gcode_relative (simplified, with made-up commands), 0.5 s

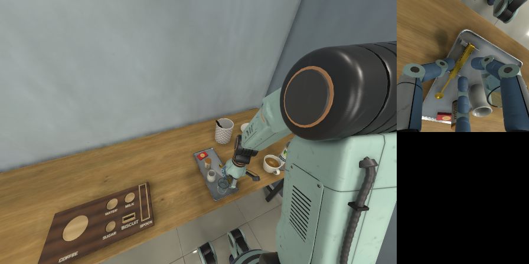R 295 -88 43, 0 7 -100, 0 100 7, 30, tips 0 -23 146, 20 11 146, -20 12 147. Base. Head -22 43. Camera 58 179 664, 68 -27 -68, -37 -93 0

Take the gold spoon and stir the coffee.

G91 G1 X1.1 Y0.9 Z-17.3
